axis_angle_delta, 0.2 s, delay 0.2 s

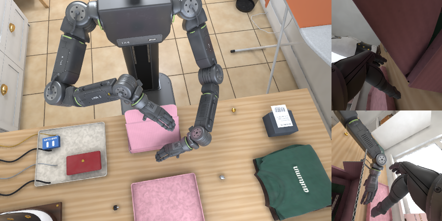R 496 26 262, 38 5 -92, 42 88 23, 81, tips 12 -22 97, 18 100 98, 3 101 99, -11 101 95, -23 96 80. L 598 50 62, 36 -29 -89, 15 96 -26, 81, tips 12 11 103, 18 -88 105, 3 -90 105, -10 -90 102, -24 -88 86. Base. Camera 745 -7 1035, -36 8 -93, 16 99 2

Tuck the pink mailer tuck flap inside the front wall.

right position: -6.3 0.1 -3.3; rotation: 0.77 0.40 0.50 6.1; thumb: 0.0 0.0 0.0; index: 0.0 0.0 0.0; middle: 0.0 0.0 0.0; ring: 0.0 0.0 0.0; little: 0.0 0.2 -0.2
left position: -0.5 0.0 0.0; rotation: 0.02 -1.00 0.00 4.3; thumb: 0.0 0.1 -0.1; index: 0.0 -0.1 0.0; middle: 0.0 0.0 0.0; ring: 0.0 0.0 0.0; little: 0.0 0.1 0.0
base: 0.0 0.0 0.0
